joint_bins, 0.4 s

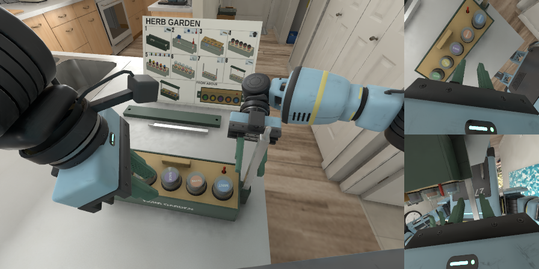R joints 111 34 -99 87 159 -104 75, 361 -124 1034, -92 30 -26, -31 -95 1, 34. L joints 121 37 -70 136 104 -84 23, 317 65 1092, 7 -33 -94, -98 -20 0, 28. Torso joints 432. Base. Head -6 47. Camera 180 -7 1342, 68 -7 -73, -10 -100 0

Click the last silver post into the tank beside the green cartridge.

150 144 124 132 115 153 141 79 136 113 110 109 118 115 173 64 128 128 128 128 128 128
